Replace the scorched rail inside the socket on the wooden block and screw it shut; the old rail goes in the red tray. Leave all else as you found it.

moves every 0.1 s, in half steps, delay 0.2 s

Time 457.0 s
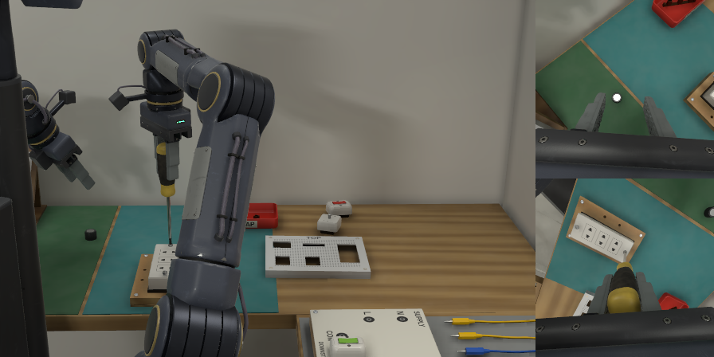C520 R452632610500600500443500582029e487577540 L406646639539584538570500429050e339578555

R502502500500488500500
R501492498500490500500
R501482498500494500500
R501474496502492500500
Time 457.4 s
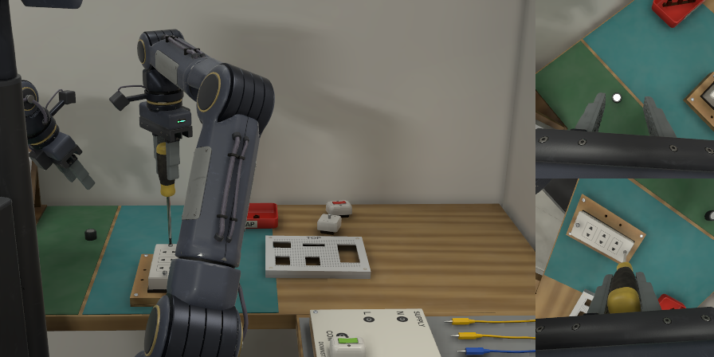C520 R452632611500600499439501579029e487577540 L406646639539584538570500429050e339578555

R500478492502482500500
R500482485500458500500
R501486479498432500500
R500492473500412500500
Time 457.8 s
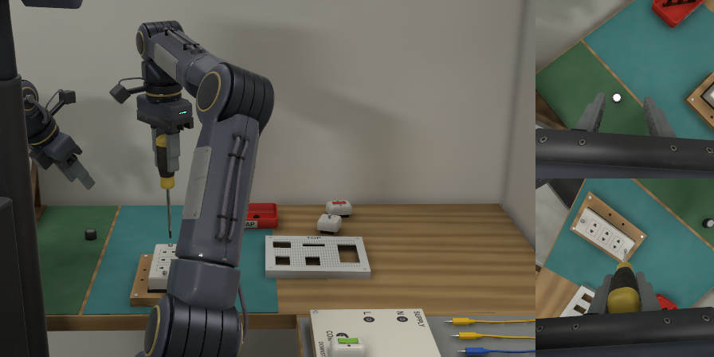C520 R452628610501600500430500572029e486577540 L406646639539584538570500429050e339578555

R499496471500404500500
R499498469500398500500e527502493
R499498469498396500500
R501500471498398500500
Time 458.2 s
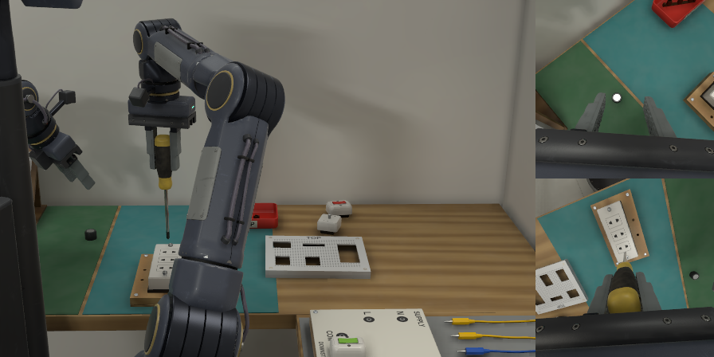C520 R452627604501600500401501513029e490576537 L406646639539584538570500429050e339578555

R499500471500398500500
R499498469500398500500
R499498469500396500500
R501500471500398500500
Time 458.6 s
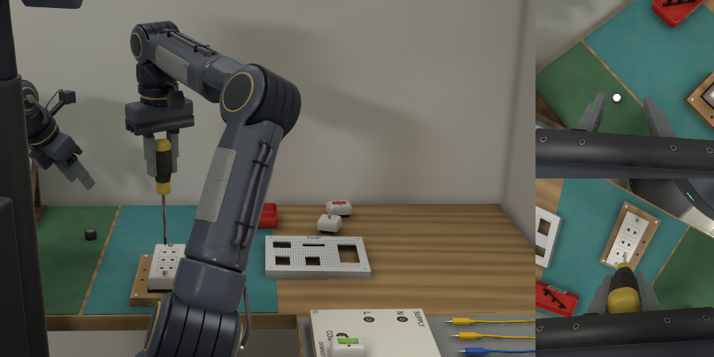C520 R451627598500600500420500439029e495577535 L406646639539584538570500429050e339578555

R501500471500400500500e526508498
R499498469500396500500
R499498471500398500500
R499498471500398500500
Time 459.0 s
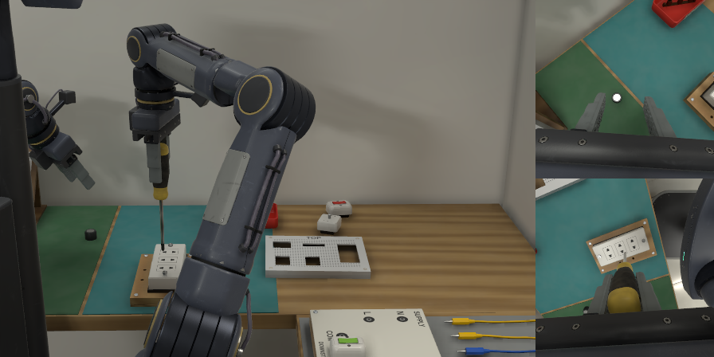C520 R451627592500600500486500401029e501577533 L406646639539584538570500429050e339578555

R499500469500398500500
R499500469500398500500
R499500471500404500500e522514505
R499500478500422500500
